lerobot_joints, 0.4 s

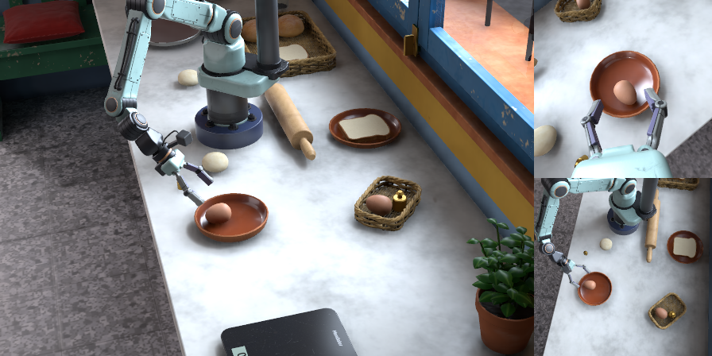R joints 3 53 2 101 -48 33 94, 345 159 82, -22 65 -73, 95 32 0, 66. Camera 1598 1101 1137, -71 -44 -55, -51 86 -4
{"j1.pos": 3.0, "j2.pos": 53.1, "j3.pos": 1.9, "j4.pos": 100.7, "j5.pos": -48.0, "j6.pos": 33.2, "j7.pos": 94.3, "grip.pos": 72}

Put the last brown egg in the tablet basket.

{"j1.pos": 1.0, "j2.pos": 57.3, "j3.pos": 2.1, "j4.pos": 100.4, "j5.pos": -46.0, "j6.pos": 29.2, "j7.pos": 92.3, "grip.pos": 72}
